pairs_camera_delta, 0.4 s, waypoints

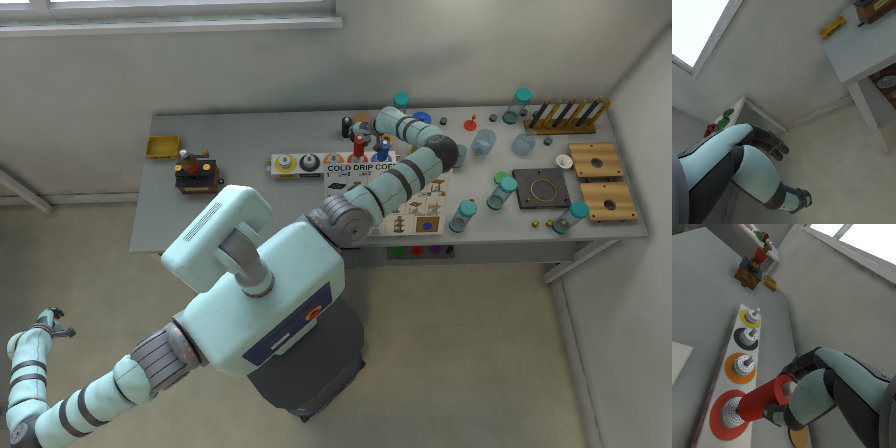R 81 -284 1483, 1 37 93, -85 -49 20, 31, tips 12 19 104, 18 62 105, 4 62 105. L -807 296 1271, 1 40 92, 56 76 -34, 51, tips 13 -8 105, 18 -71 106, 4 -71 105. Base. Camera 1419, -1 -40 -92

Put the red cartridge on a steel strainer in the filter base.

R: position x=+0 y=+4 z=+9 rotation rx=-0.1 ry=+0.0 rz=+0.0 grip=-14 thumb thumb_x=+4 thumb_y=+37 thumb_z=-16 index index_x=-1 index_y=-25 index_z=-9 middle middle_x=+0 middle_y=-14 middle_z=-5 | L: position x=+0 y=+0 z=+0 rotation rx=+0.0 ry=+0.0 rz=-0.3 grip=+1 thumb thumb_x=+0 thumb_y=+0 thumb_z=+0 index index_x=+0 index_y=-1 index_z=+0 middle middle_x=+0 middle_y=+0 middle_z=+0 | base forward=+1 left=+1 turn_left=+0.0
